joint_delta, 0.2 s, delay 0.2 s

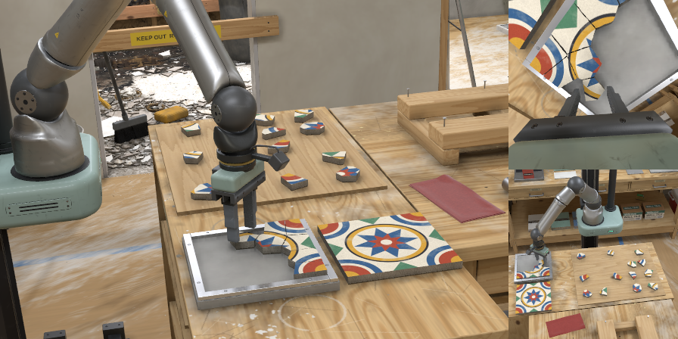R joints 28 37 -26 103 23 45 -27, 388 -382 53, 0 0 -100, -63 -78 0, 51. Torso joints 536. Base. Camera 200 -1729 723, 15 91 -38, 98 -18 -5

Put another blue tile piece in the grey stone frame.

R368498465481510534673513 B500500500
